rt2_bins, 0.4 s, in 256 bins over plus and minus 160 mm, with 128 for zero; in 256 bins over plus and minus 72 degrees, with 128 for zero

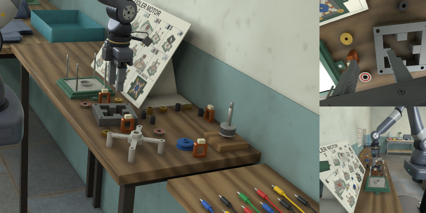R 469 65 905, 0 0 -100, 1 -100 0, 50. Camera -128 -1303 1442, 45 81 -37, 89 -44 10

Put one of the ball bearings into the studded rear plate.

0 150 55 127 128 128 128 140
